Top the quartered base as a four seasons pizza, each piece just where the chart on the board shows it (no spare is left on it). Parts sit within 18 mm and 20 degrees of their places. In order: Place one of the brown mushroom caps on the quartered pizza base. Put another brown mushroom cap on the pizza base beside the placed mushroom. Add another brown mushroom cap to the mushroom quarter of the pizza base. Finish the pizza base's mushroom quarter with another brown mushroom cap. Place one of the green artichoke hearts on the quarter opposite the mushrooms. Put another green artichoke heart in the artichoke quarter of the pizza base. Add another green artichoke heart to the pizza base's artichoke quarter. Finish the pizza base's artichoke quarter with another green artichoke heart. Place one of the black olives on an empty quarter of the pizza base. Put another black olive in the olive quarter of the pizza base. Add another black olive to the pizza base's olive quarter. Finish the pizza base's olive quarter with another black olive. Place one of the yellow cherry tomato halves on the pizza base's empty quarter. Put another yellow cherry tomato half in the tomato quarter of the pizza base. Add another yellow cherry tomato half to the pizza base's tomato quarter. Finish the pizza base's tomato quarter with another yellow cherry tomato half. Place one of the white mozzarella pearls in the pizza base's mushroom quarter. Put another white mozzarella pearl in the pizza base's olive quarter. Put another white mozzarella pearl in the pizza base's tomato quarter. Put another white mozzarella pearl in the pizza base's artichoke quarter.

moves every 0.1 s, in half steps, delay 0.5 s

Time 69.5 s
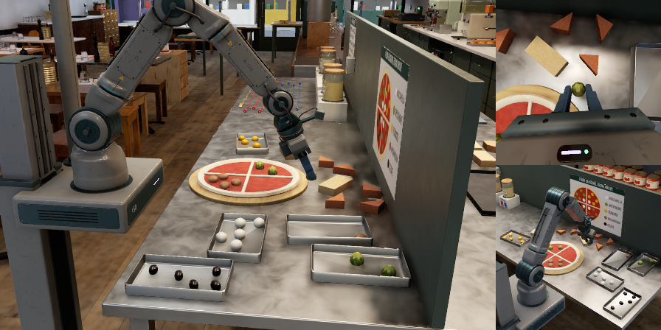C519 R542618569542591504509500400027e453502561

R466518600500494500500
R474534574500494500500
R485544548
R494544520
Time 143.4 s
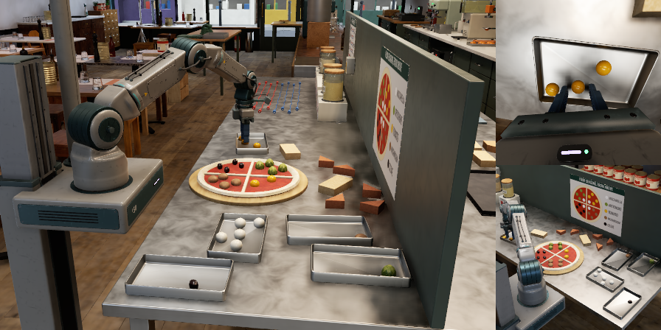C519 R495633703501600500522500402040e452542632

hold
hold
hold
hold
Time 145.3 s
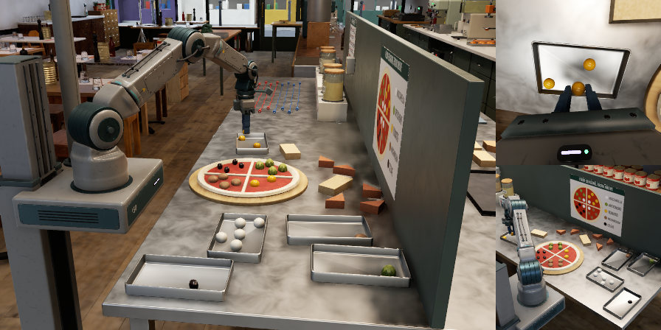C519 R496621696501600500518500402026e451534627

R527500390499516502500
R527500390500516500500
R525500389500518500500
R525500389500518500500
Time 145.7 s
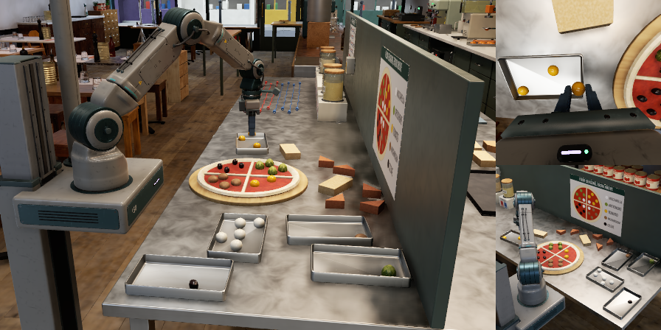C519 R502618673501600500506500400026e451519614

R527500390500516500500
R527500390500516500500
R527500390499516502500
R527500390497518501500
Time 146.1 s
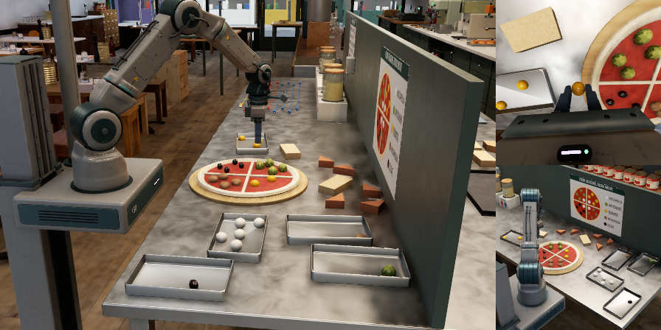C519 R507618650500600500494500400026e451511602

R527500390498518499500
R525502389500516500500
R526508392500516500500
R525520396500516500500
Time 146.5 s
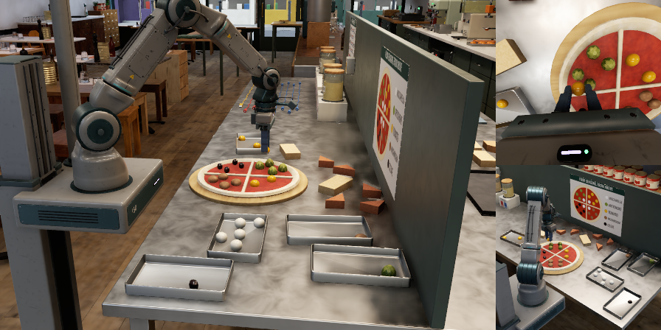C519 R512618626500600501482501402026e451506591

R520536421500512500500
R512548450500508500500
R505546479
R502534494
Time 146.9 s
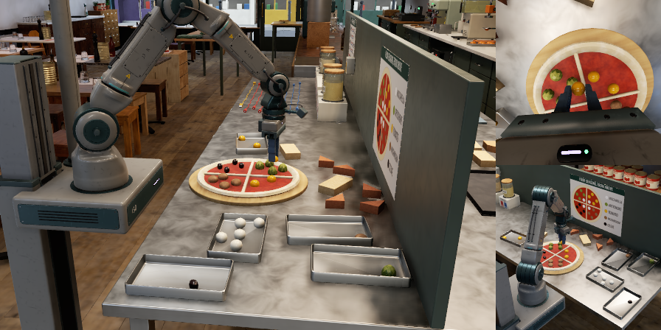C519 R518619603500600500470500405026e452504581

R500522500
R500514500
hold
hold
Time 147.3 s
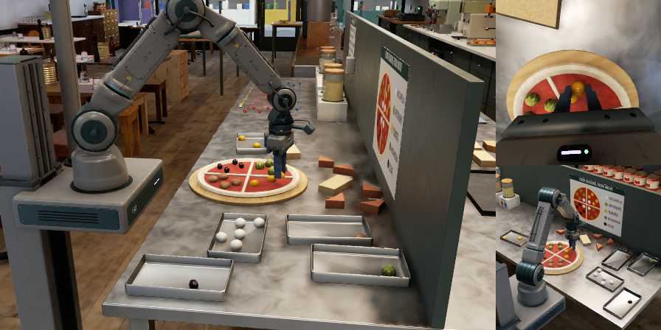C519 R521627588500600500462500408026e457506575

hold
R500500500500500500507
hold
hold
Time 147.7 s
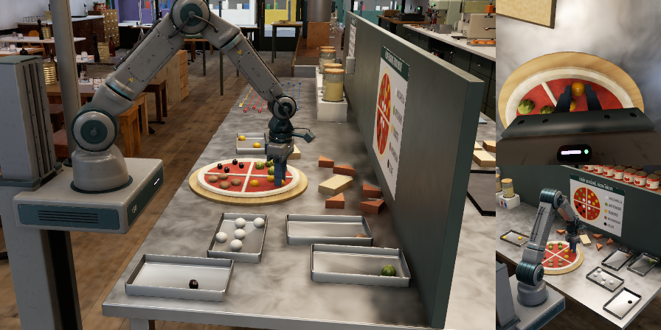C519 R522631588500600500462500407026e460509575

hold
R499490502
R499472502
R497452512e477478494
R495434533
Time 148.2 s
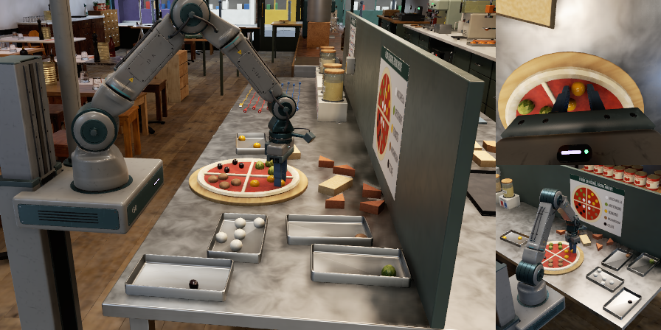C519 R522631588500600500462500407033e460509575

R490438561
R486458588
R485478601500500500507
R485490604
R484498605
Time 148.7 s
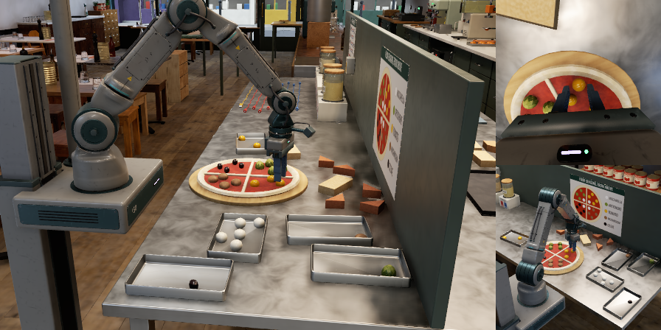C519 R521627588500600500462500407033e458506575

R483502607
R483504607
R484506605
R486506606
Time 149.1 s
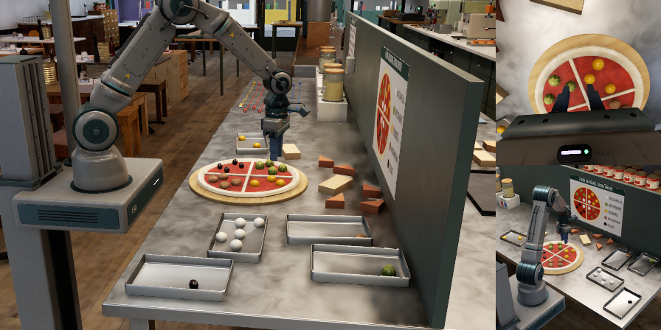C519 R519616606500600500462500408039e452503581

R484506605
R484506605
R484506605
R484504605
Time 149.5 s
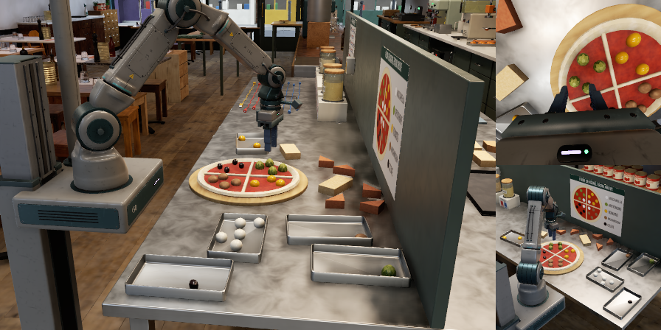C519 R515616628500600500462500408040e452507592

R483502607
R484504605
R484510605
R486522599
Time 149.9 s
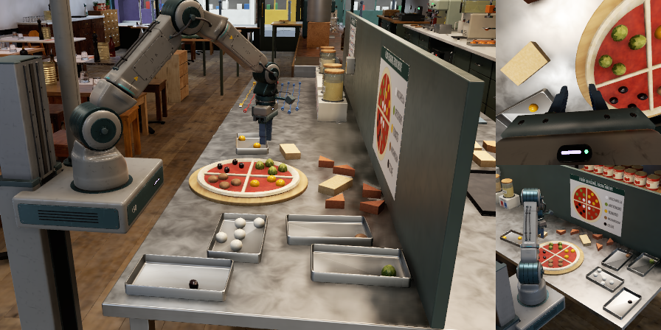C519 R512618650500600500462500408040e453513603

R488538589
R490546564
R496544531
R500530507
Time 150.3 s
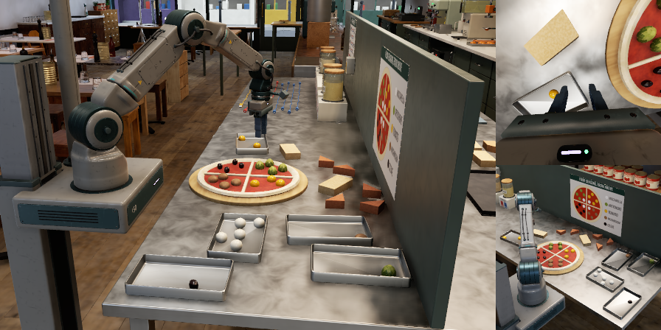C519 R509618673500600500462500408040e453522615

R500514500
hold
hold
hold
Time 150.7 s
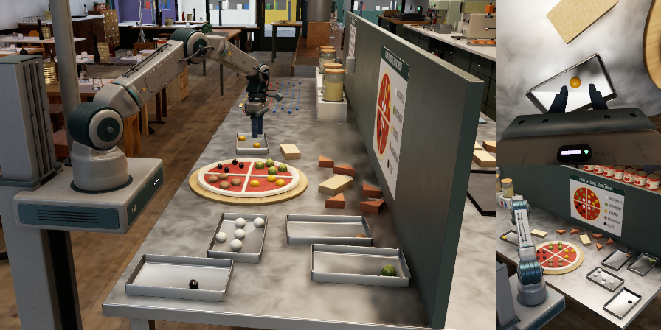C519 R506626691500600499462500408040e453536627

hold
hold
R501504498
R500506500
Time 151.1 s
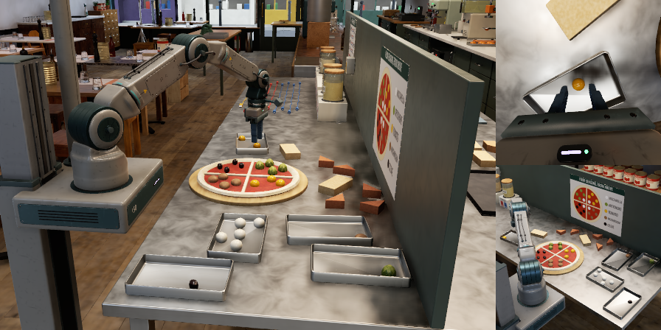C519 R506630693501600500462500408040e454538628

R500510500
R500508500
R498510499
R498510499
R500510500
R500510500
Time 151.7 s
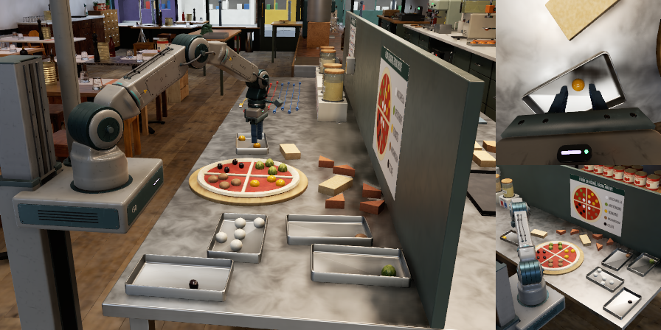C519 R506630692501600500462500408040e454539628

R500510500
R500510500
hold
hold
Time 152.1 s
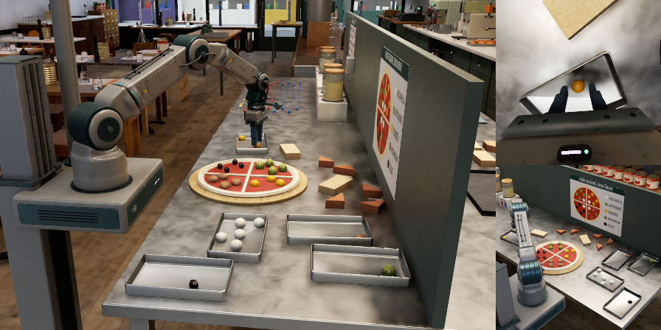C519 R506633692501600500462500408040e454540629

R501500498500500500484
hold
hold
R498500499
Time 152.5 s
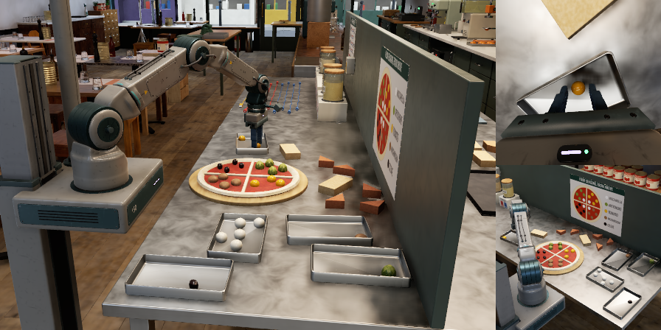C519 R506635692501600500462500408040e454541629

hold
R500500500500500500497
hold
hold
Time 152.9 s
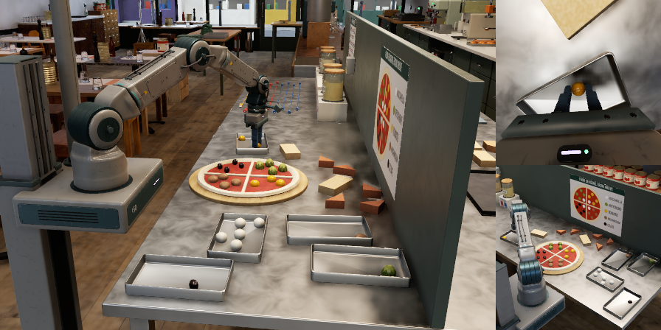C519 R506635692501600500462500408027e454541629

hold
R498480499
R498458496
R500434476500502500500
R502426451500506500500
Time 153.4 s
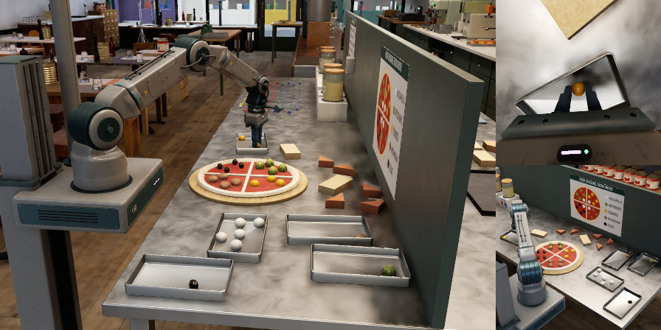C519 R506635692501600500462500408026e454541629

R502440422500510500500
R503464403499514502500
R504484391499514502500
R505494387500514500500
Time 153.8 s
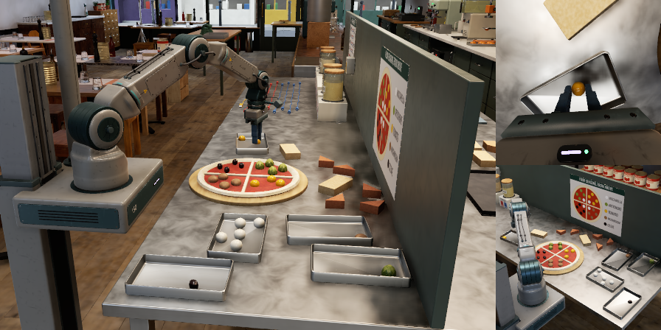C519 R506630692501600500462500408026e454539628

R503498389500514500500
R502498390499516502500
R503500389499516502500
R503500389500514500500
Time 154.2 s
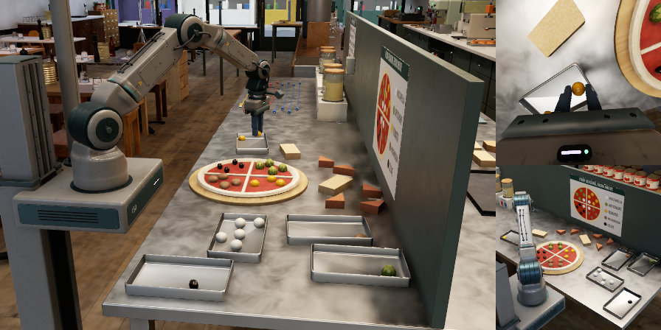C519 R506619675500600500454500411026e451523618

R503500389500514500500
R505500390499514502500
R505500390499516502500
R503500389500516500500
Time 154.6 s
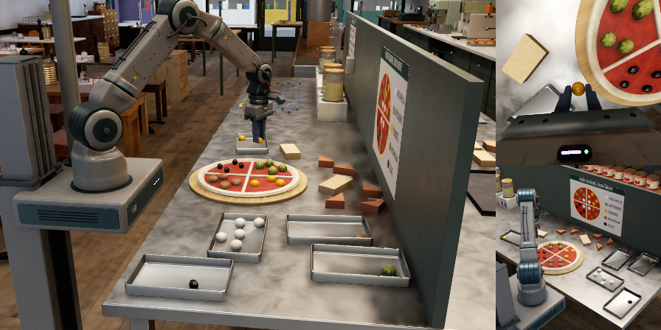C519 R507618651500600500445500416026e449512606

R503498389500514500500
R503500389500514500500
R503502389500514500500
R504504391498514499500
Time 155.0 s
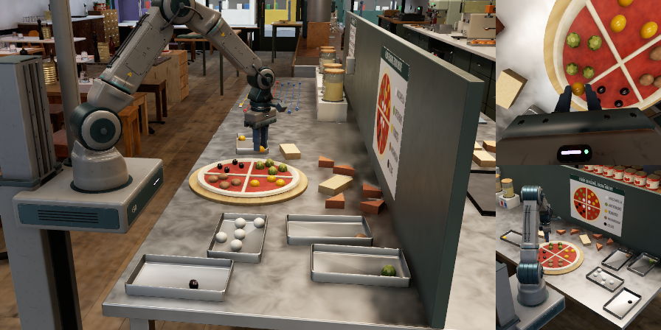C519 R508618628500600500437500423026e447505595

R503512393497514501500
R504522399499514502500
R504538423500510500500
R502548455500506500500
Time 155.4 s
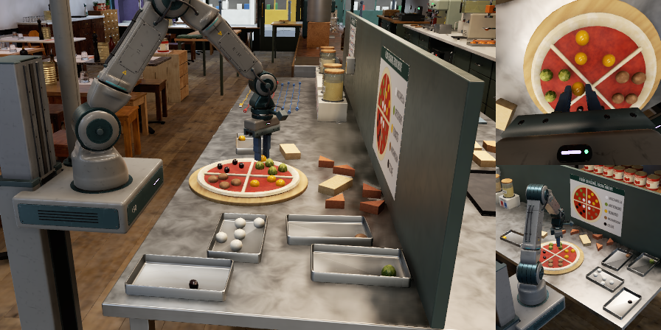C519 R508618607500600500430500429026e446500585

R500544483
R501532496
R500520500
R500512500
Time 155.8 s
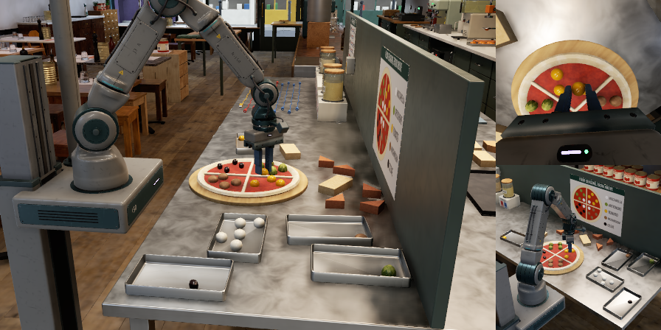C519 R509622582500600500422500438026e447499576

R500506500
hold
hold
R500502500500500500507
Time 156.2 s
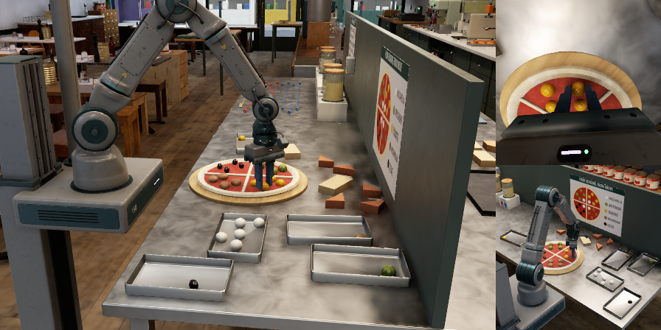C519 R509630578500600500421500439026e453503575

hold
hold
hold
R500490500
R500472500
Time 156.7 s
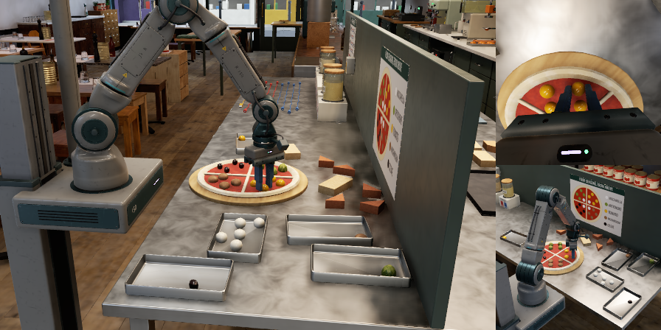C519 R509631578500600500421500439026e454503575

R496452488
R491436467
R486438439
R481456417
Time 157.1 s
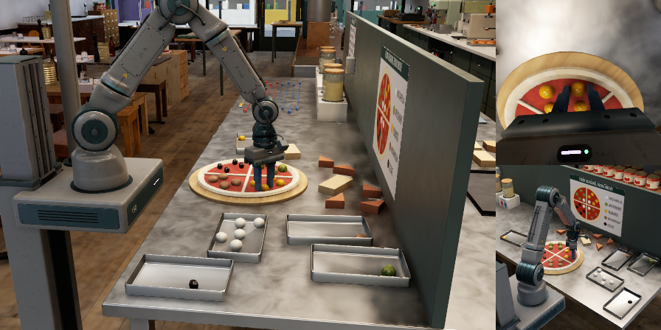C519 R509631578500600500421500439033e454503575

R479478403500500500507
R478492398
R476498397
R476504397
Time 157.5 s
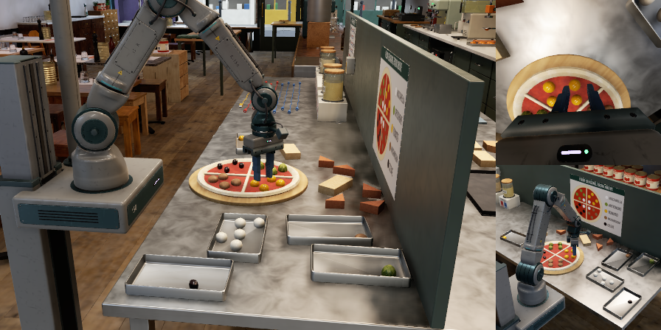C519 R508621574500600500421500439033e448499573

R479508396
R479510396
R478508398
R476506397
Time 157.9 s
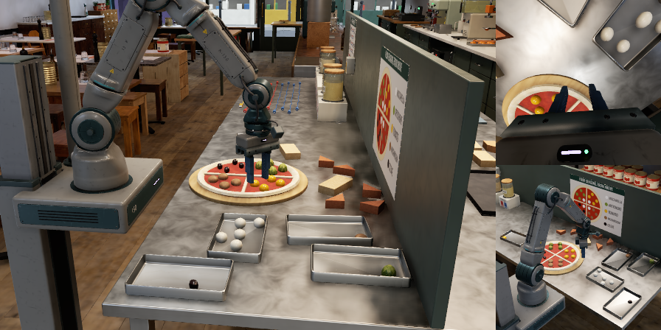C519 R504616554500600500421500439040e442495564

R476506397
R478508398
R480516402
R480528409
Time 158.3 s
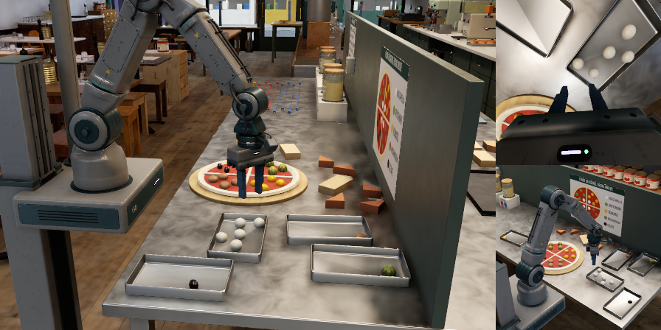C519 R499618532500600500421500439040e441495556

R486536432
R492540466
R498530492
R500514500
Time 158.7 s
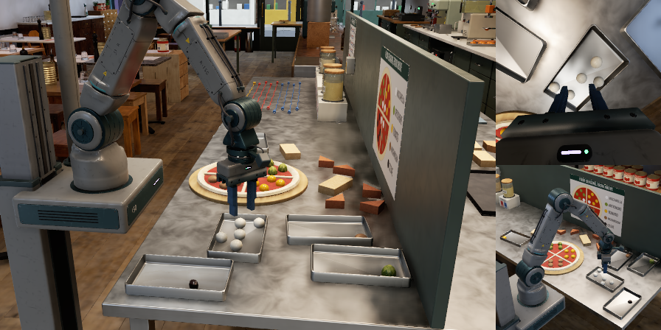C519 R494619510500600501421500439040e442497546

hold
hold
R500502500
R500506500
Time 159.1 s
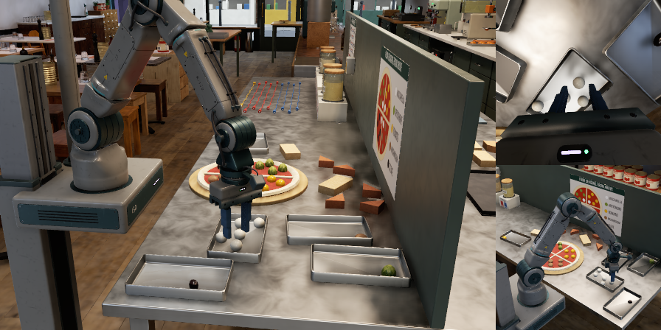C519 R491627498500600501421500439040e446502537

R498508499e498502492
R499508497
R499508497
R501510498
R500510500
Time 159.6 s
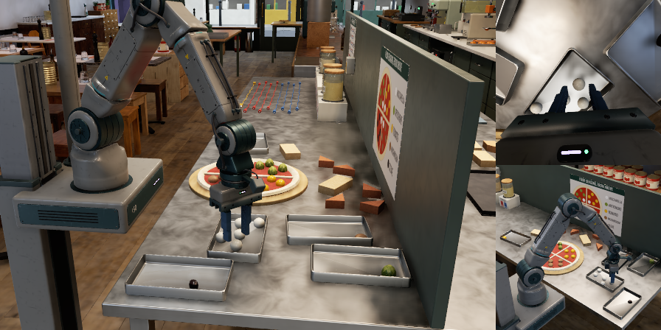C519 R491628498500600500421500439040e447502537

R500508500
R500508500
R500508500
R500508500
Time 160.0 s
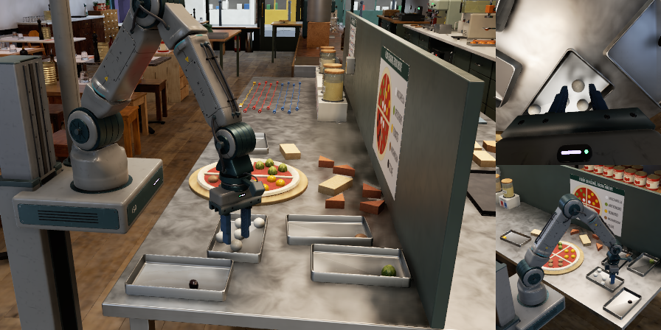C519 R491629498500600500421500439040e448503535

R500508500
R500506500
hold
hold
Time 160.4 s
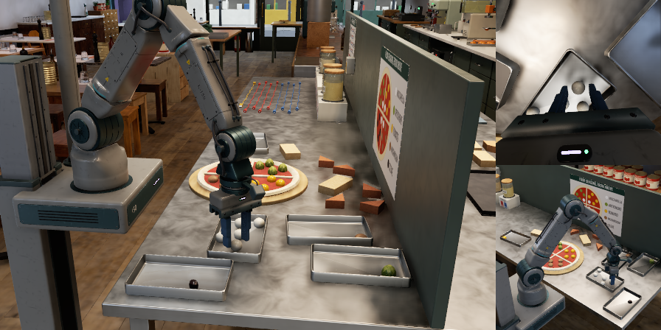C519 R491632498500600500421500439040e449504534

R500500500498500499483
hold
hold
hold
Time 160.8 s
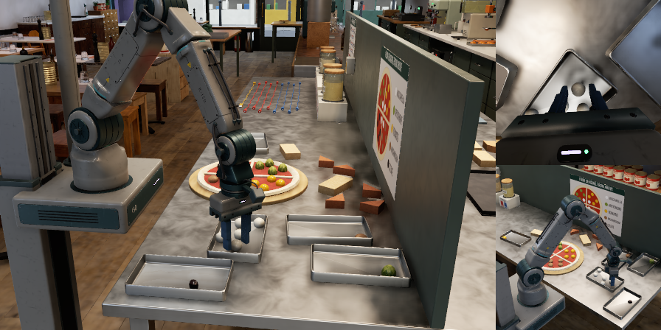C519 R491633498500600500421500439040e449505534

hold
R499500502500500500496
hold
R500500500
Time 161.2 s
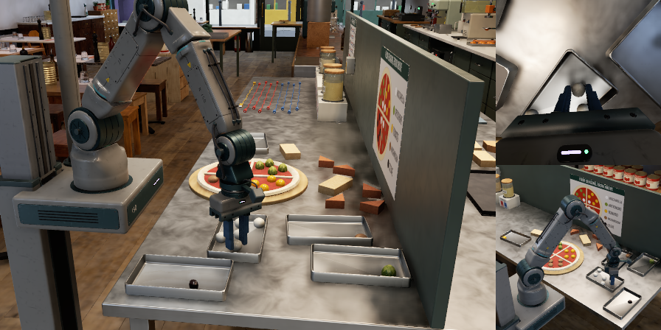C519 R491633498500600500421500439027e449505534

hold
R498490499
R498472499
R500452514
R500436539
R498440567
R497458590502500501500
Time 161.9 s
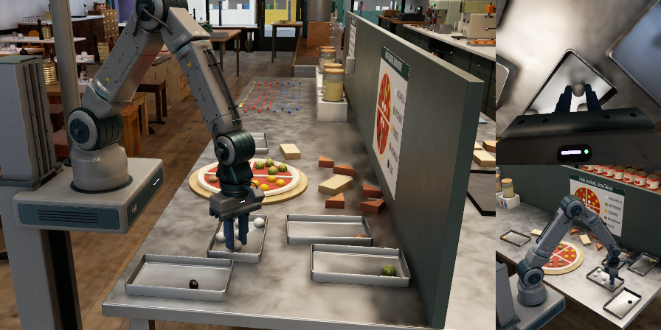C519 R491633498500600500421500439025e449505534

R498480603
R499492608
R499498608
R497500607
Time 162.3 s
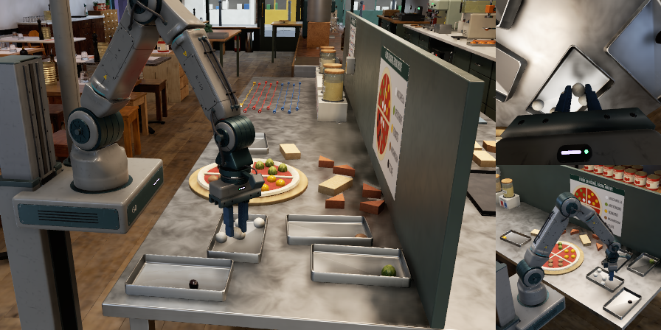C519 R491624501501600500421500439025e444500539

R496500609
R498500610
R499500608
R497500607
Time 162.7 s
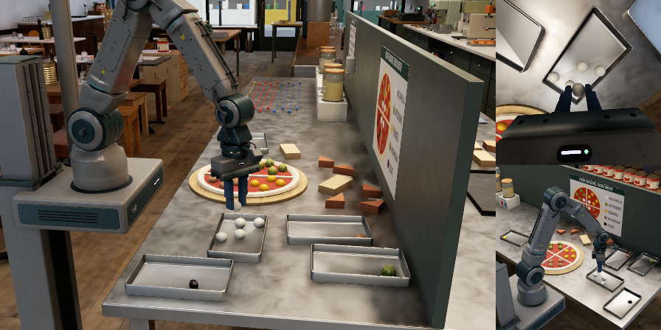C519 R491618522500600500421500439025e438494550

R497500607
R496500609
R499500608
R499502608
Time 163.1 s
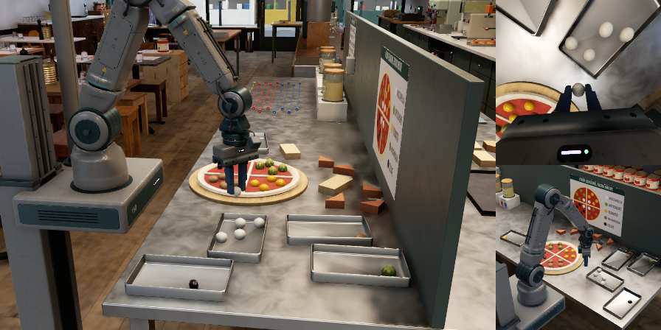C519 R490618545500600500421500439025e435492559

R497506607
R498512605
R500524589
R500538560
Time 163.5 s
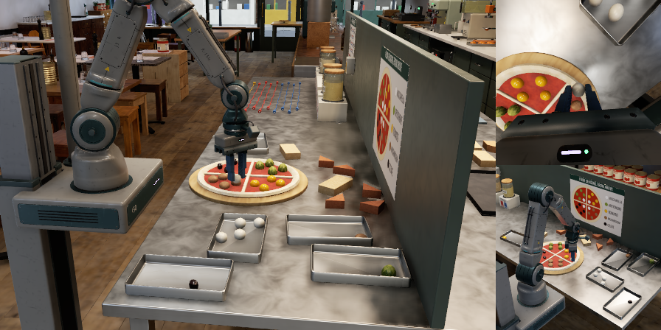C519 R490618568500600500421500439025e433491568

R501542530
R499534509
R498524499
R501516498
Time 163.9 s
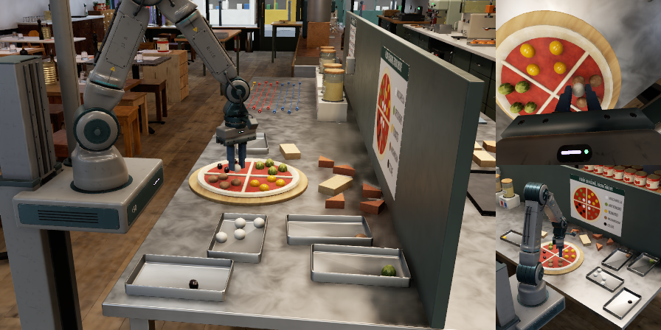C519 R490620590500600500421500439025e435493576

R500510500
hold
hold
hold
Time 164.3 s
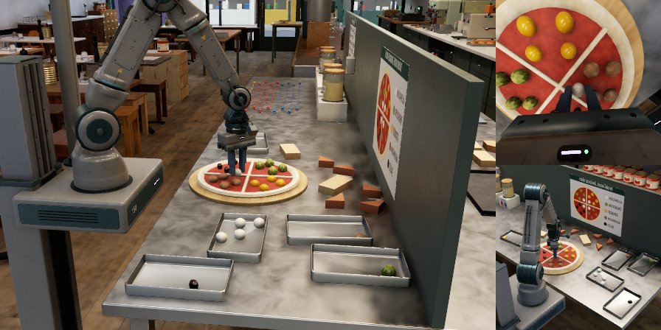C519 R490627599500600500421500439025e441497582

R500502500500500500510
R500502500500500500507
hold
hold
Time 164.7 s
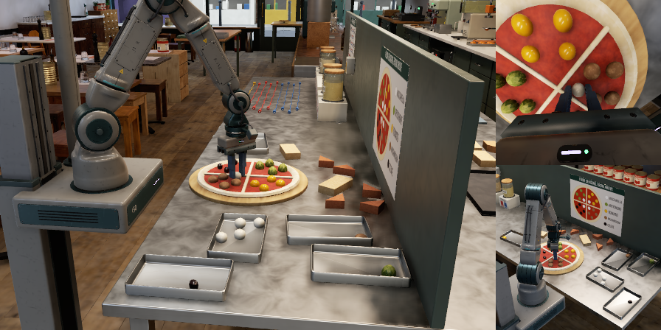C519 R489630599501600500421500439025e442497583

R501494498
R500478500
R499460494
R495442475500494500500
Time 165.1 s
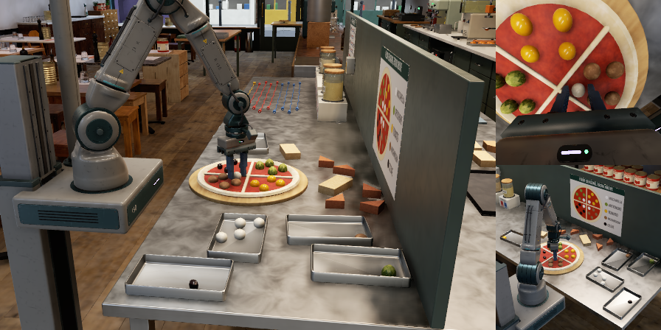C519 R489630599500600500421500439035e442498583

R495436451500488500500
R494450423500482500500
R494470406499478502507
R492486398499476502500
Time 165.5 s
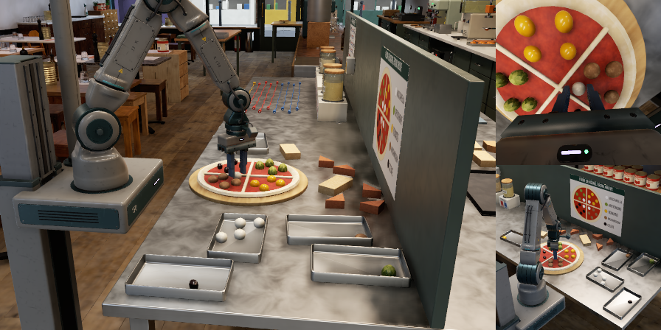C519 R490628599501600500421500439032e441497582

R492494395500474500500
R492502395500474500500
R493508396499474502500
R492514398497474501500
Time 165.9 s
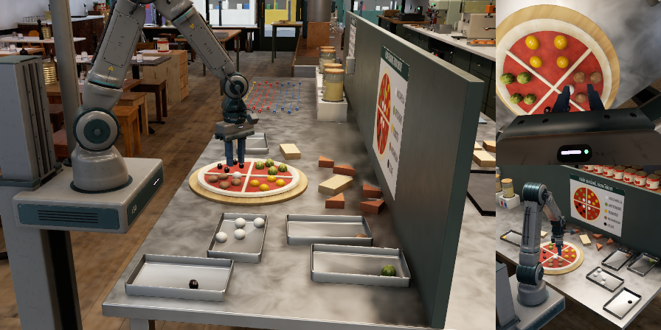C519 R488616587501600500428501431032e431491574

R491514397498474499500
R490512394498474499500
R493510393500474500500
R493508396500474500500
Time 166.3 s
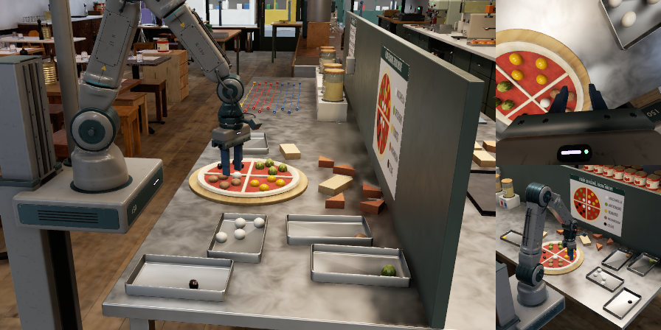C519 R487615565500600501442501419039e428489566

R492506395497474501500
R492506395497474501500
R492514398500476500500
R493528408500478500500
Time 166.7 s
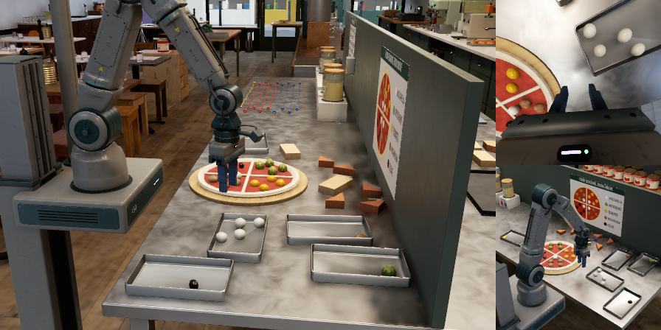C519 R485618543500600500458500409039e430490558

R494540423498482499500
R498542457498488499500
R500536483
R499520497
